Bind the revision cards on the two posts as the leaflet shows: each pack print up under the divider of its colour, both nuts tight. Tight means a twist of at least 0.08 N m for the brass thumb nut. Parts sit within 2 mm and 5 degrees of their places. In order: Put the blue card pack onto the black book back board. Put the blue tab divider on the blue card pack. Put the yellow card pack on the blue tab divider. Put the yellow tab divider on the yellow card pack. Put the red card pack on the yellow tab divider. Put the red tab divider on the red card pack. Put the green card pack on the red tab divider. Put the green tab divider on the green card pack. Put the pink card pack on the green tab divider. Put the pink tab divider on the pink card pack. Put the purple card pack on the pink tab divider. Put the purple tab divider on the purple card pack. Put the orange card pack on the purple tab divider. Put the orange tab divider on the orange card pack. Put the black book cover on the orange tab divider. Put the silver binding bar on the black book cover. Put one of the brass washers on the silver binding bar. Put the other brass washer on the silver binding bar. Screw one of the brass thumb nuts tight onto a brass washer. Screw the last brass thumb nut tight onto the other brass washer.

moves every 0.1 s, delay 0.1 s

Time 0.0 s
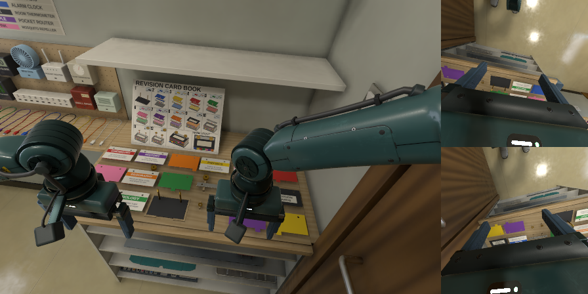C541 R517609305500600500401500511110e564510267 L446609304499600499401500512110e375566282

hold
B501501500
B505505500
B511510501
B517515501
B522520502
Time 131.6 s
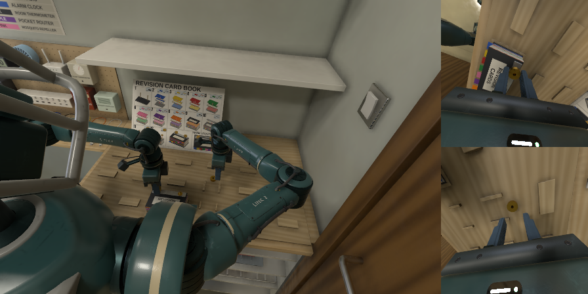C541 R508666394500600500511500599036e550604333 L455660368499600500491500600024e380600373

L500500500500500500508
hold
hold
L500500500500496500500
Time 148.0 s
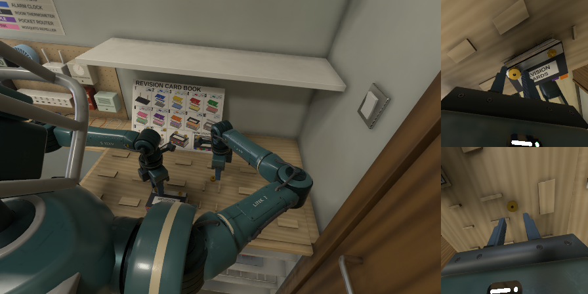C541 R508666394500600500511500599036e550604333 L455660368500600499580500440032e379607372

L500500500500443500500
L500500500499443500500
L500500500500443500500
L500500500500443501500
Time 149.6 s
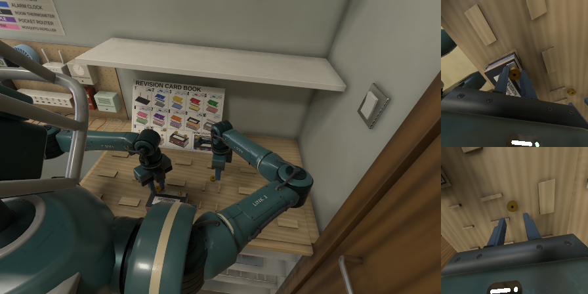C541 R508666394500600500511500599036e550604333 L455660368500600500583500556024e380610372

L500500500500557500500
L500500500500557500500
L500500500500557500500
L500500500500557500500
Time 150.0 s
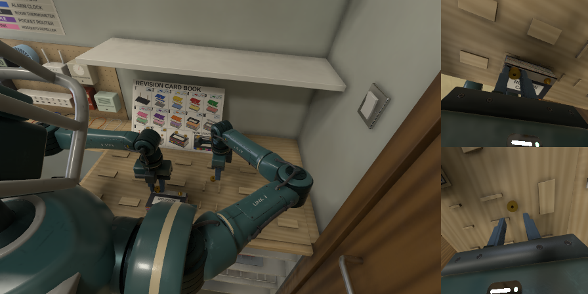C541 R508666394500600500511500599036e550604333 L455660368500600499597500476024e380607372

L500500500500557500500
L500500500500557499500
L500500500500557499500
L500500500500557500500
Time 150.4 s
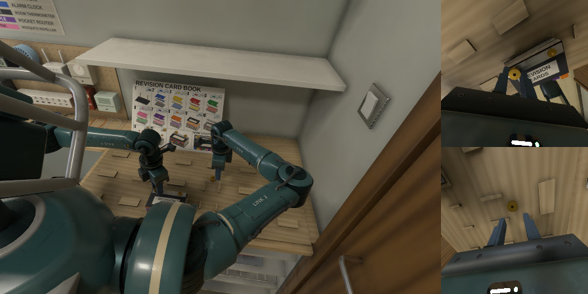C541 R508666394500600500511500599036e550604333 L455660368500600499539499408024e379605373

L500500500500558500500
L500500500500558500500
L500500500500557499500
L500500500500557499500
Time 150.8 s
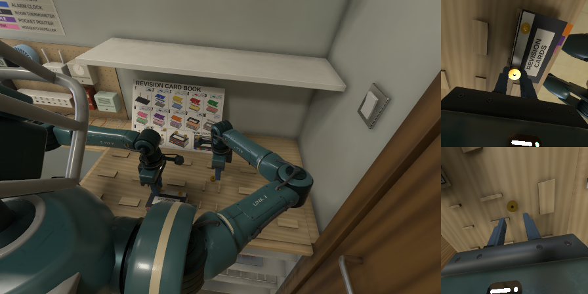C541 R508666394500600500511500599036e550604333 L455660368500600499466499406024e379604373

L500500500500557500500
L500500500501558500500
L500500500501558500500
L500500500500558500500
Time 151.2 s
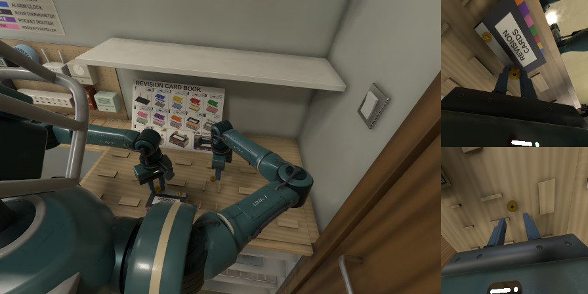C541 R508666394500600500511500599036e550604333 L455660368500600500408500462024e380602373

L500500500500557500500
L500499500500558500500
L500499500500558500500
L500500500500558500500
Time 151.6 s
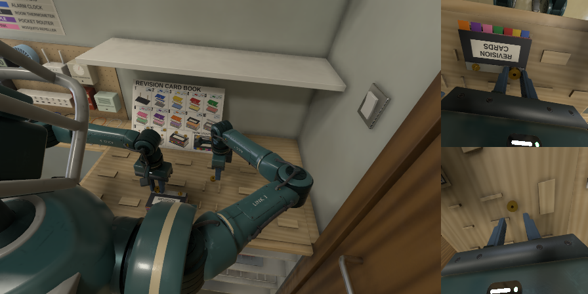C541 R508666394500600500511500599036e550604333 L455660368500600500414500552025e380601373

L500500499500558499492
L500500499500558499500
L500500500500554500504
L501500500500534500500
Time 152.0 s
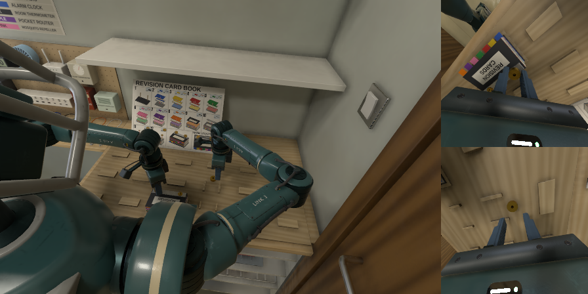C541 R508666395500600500511500599036e550604333 L455660368500600500471500596025e379600373

L501500500500513500500
hold
hold
hold
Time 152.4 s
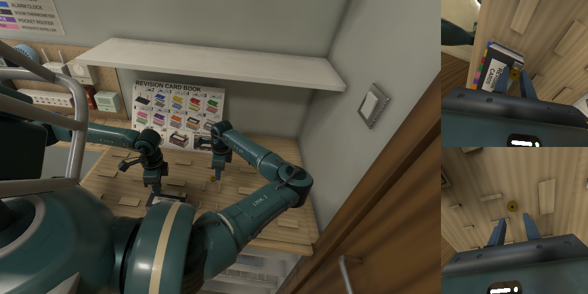C541 R508666394500600500511500599036e550604333 L455660368500600500491500600024e380600373

hold
L500500499500500500510
L500500499500500500508
L500500500
hold
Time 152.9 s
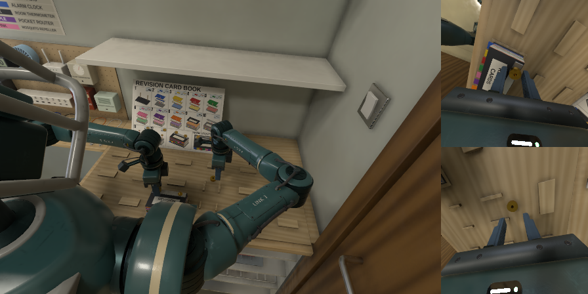C541 R508666394500600500511500599036e550604333 L455660368500600500491500600032e380600373

R497498500 L499496501
R491495501 L496489501
R487496502 L487486502
R488502502 L473489503
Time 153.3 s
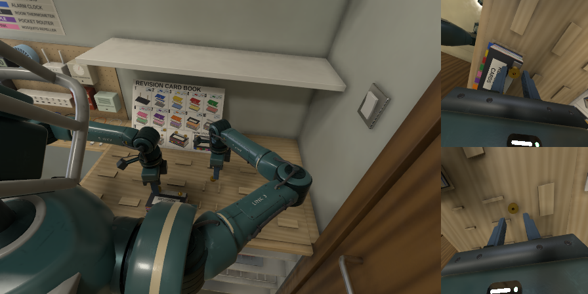C541 R505664395500600500511500599036e549604334 L453657368500600500491500600032e377598373

R493505501 L460491505
R497503500 L454491506
L452490507
R500500500 L454489506
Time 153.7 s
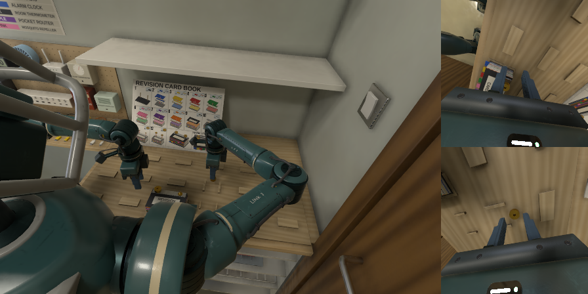C541 R503666395500600500511500599036e548604335 L434653370500600500491500600032e359596372

L469492504
L487497501
hold
L501500500
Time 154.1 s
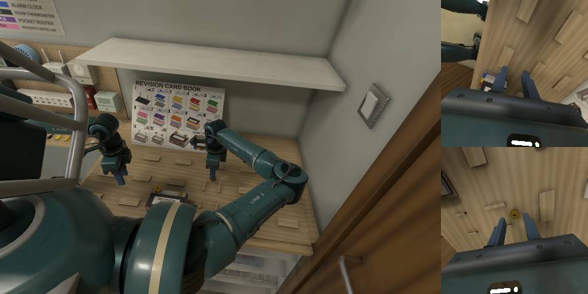C541 R503666395500600500511500599036e548604335 L426651371500600499491501600032e351595369

hold
R500504500501500500500
R500512500
R500517500
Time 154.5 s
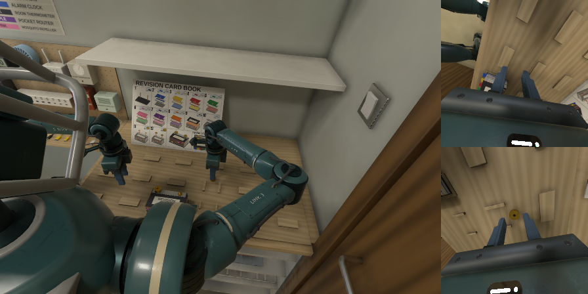C541 R503668395500600500512500599036e548605335 L426651371500600499491501600032e351595369

R500515500
R500509500500500500482
hold
hold
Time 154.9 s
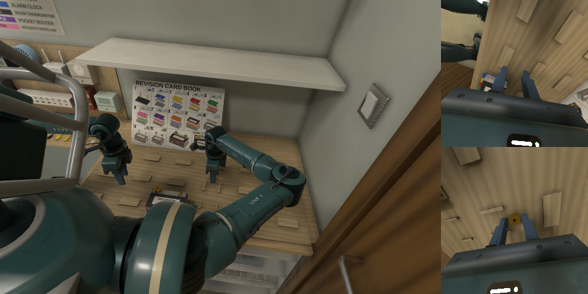C541 R503672395500600500512500599024e548607335 L426651371500600499491501600032e351595369

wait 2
R500500500500500500492
R499494500500499500500 L495499501500498500500
R498482498500497500500 L487497502500494500500
R492472494500486500500 L481496502500489500500
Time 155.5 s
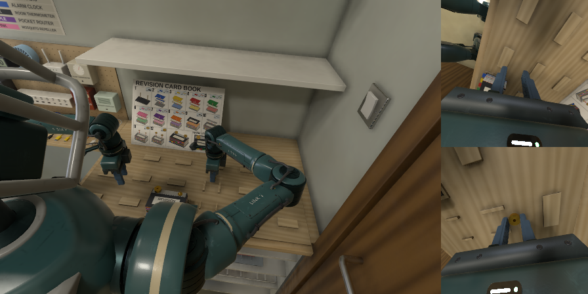C541 R503669395500600500509500600024e548606335 L424650372500600499487501599032e349595369

R484469486500467500500 L479496502500485500500
R478473481500454500500 L482498503500485500500
R477479480500449500500 L485501503500488500500
R478484481499448500500e498492503 L490503501500493500500
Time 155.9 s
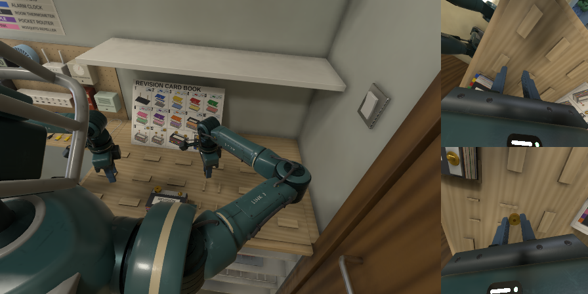C541 R495658388500600501452499588024e549601335 L416649373500600500468500595032e341594365

R478487482500448500500e497492504
R478490481500449500500e496493505 L499501500
R477493479500449500500
R474494478500449500500
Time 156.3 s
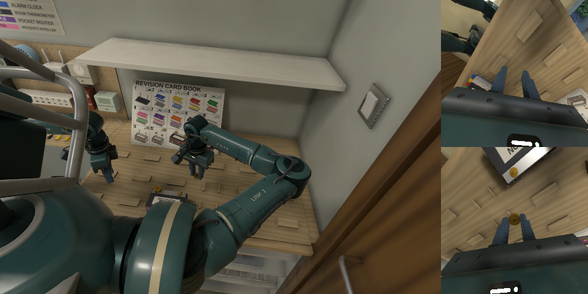C541 R486653379500600501405500531024e548599336 L415650372500600499466500594032e340595365

R470496475500450500500
R472498476499460500500
R479498481499477500500
R487499488500491500500
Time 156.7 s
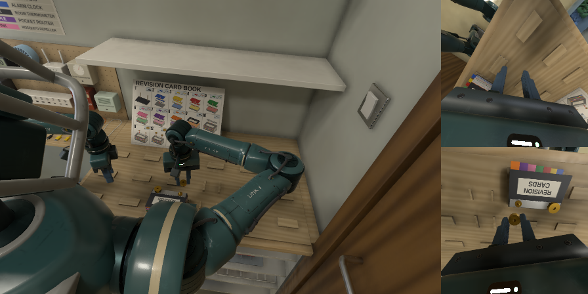C541 R474652369500600500404500474024e544599340 L415650372500600500466500594032e340595365

R495500495500498500500
R499500499
hold
hold
